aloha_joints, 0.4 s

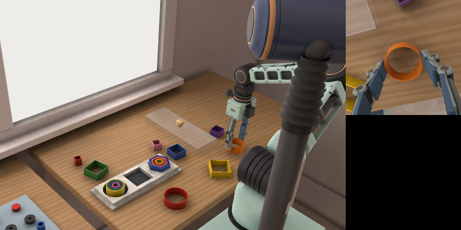R joints -87 -63 -110 102 -66 67 -1, 371 -366 48, 0 0 -100, 0 -100 0, 66. Torso joints 385. Base. Camera -376 784 970, 58 -62 -52, -70 -71 7
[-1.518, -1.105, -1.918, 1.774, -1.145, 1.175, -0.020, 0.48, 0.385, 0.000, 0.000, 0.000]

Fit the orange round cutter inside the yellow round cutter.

[-1.547, -1.012, -1.848, 1.891, -1.083, 1.176, 0.116, 0.47, 0.385, 0.000, 0.000, 0.000]
